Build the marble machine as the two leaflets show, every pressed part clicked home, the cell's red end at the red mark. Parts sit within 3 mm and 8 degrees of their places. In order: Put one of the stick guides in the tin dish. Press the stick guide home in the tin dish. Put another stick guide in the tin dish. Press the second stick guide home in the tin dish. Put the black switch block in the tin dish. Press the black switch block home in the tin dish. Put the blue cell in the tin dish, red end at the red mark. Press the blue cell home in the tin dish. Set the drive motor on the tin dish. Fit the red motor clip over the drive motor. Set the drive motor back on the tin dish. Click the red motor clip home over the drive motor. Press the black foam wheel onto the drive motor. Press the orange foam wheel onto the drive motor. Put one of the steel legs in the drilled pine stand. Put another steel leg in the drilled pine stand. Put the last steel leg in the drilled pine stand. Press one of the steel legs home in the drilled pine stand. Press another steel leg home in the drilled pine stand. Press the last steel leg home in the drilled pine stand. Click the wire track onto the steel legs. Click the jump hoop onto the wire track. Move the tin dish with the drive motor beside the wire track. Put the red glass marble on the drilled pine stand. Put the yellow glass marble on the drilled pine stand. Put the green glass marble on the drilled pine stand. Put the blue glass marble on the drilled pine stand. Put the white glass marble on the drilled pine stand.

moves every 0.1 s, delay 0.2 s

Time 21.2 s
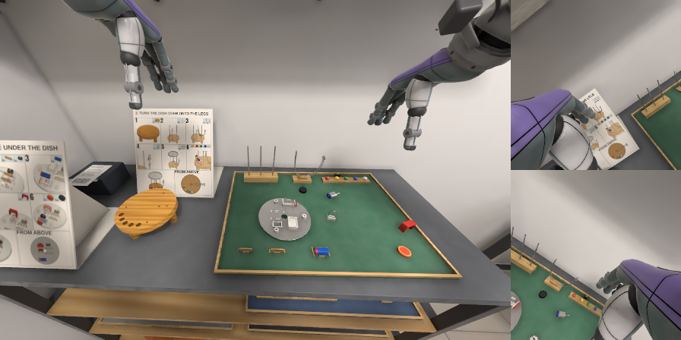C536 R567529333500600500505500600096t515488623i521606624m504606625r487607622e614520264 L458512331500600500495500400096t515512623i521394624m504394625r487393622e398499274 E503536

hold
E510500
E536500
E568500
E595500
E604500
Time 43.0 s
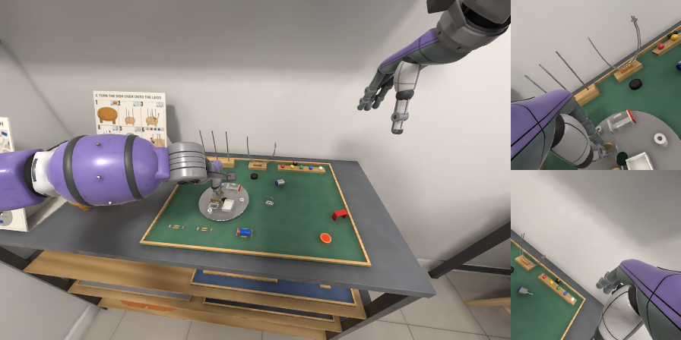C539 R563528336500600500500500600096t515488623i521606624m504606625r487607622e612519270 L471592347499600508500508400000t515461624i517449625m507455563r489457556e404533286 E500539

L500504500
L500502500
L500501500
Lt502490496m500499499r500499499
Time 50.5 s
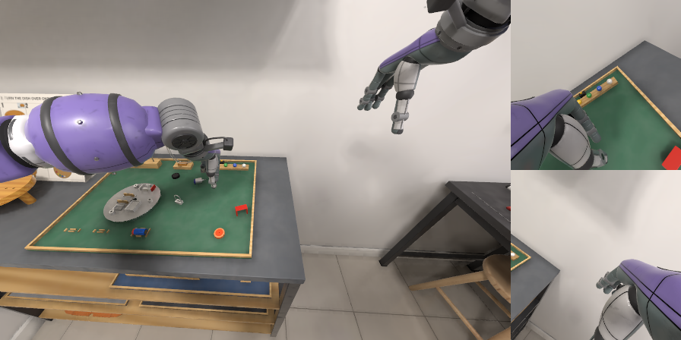C539 R563528336500600500500500600096t515488623i521606624m504606625r487607622e612519270 L471579343500599488500488401005t515468625i515439626m506456574r490460566e405525287 E500539

B498467495
B498469496
B498472496
B499475496
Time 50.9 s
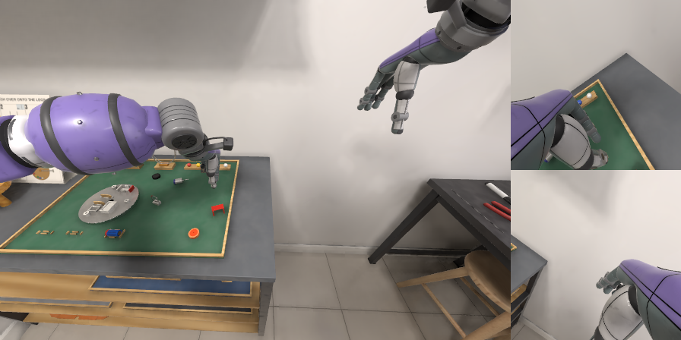C539 R563528336500600500500500600096t515488623i521606624m504606625r487607622e612519270 L471579343500599488500488401005t515468625i515439626m506456574r490460566e405525287 E500539

B499477497
B499480498
B499483498
B499486498
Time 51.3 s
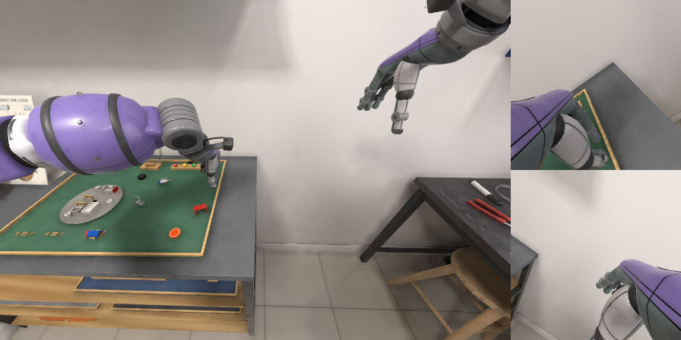C539 R563528336500600500500500600096t515488623i521606624m504606625r487607622e611519271 L471579343500599488500488401005t515468625i515439626m506456574r490460566e404525287 E500539

B500489498
B500492499
hold
hold
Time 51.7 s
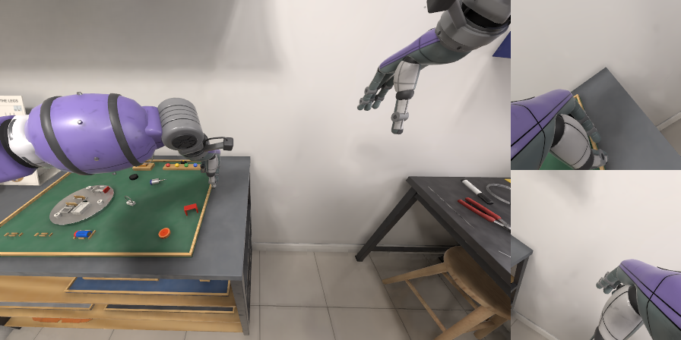C539 R563528336500600500500500600096t515488623i521606624m504606625r487607622e612519270 L471579343500599488500488401005t515468625i515439626m506456574r490460566e405525287 E500539

hold
hold
hold
L495501505501495499500t500501500i500499500
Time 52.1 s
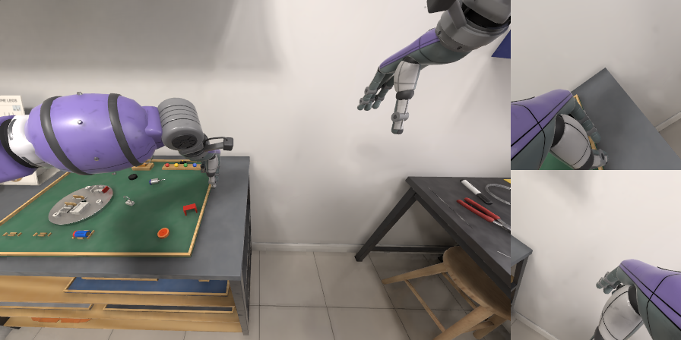C539 R563528336500600500500500600096t515488623i521606624m504606625r487607622e612519270 L471579343500599488500488401005t515468625i515439626m506456574r490460566e405525287 E500539

L487503511503489498500t500506500i499494500
L477505520506480497500t500507500i499492500
L468507528508471496500i500494500
L465507532508467495500
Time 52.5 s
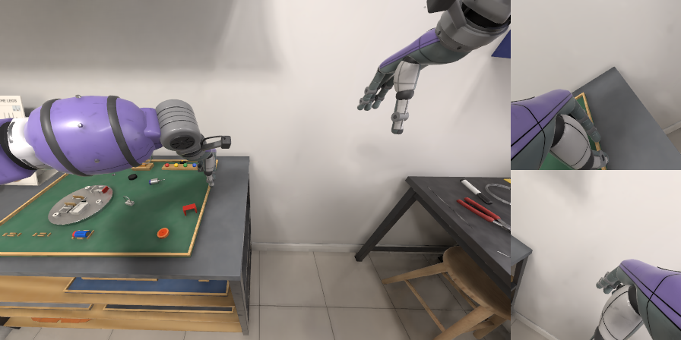C539 R563528336500600500500500600096t515488623i521606624m504606625r487607622e612519270 L466581349504600493517492402011t515472625i515434626m506456574r490460566e404526286 E500539

L463508533509466494500e501507501
L463508533510466495500e504506503
L463508534510466495500e510508507
L464508534510466495500e515510510
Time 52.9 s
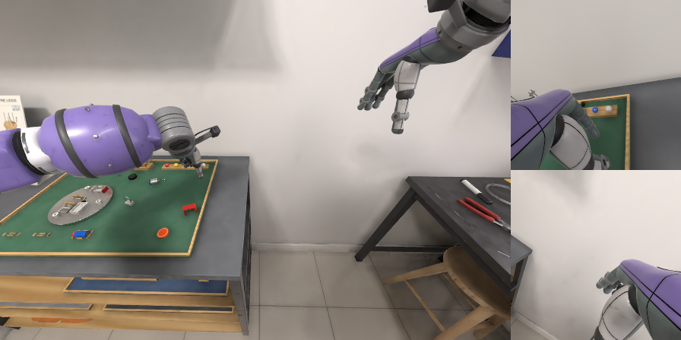C539 R563527336500600500500500600096t515488623i521606624m504606625r487607622e612519271 L449584365512598513567501426015t515475625i515432626m506456574r490460566e405530287 E500539

L464509534510465495500e519512512
L465514534509465495500e526513516
L466517533509466495500e531514517
L475512525508475497500e527510513
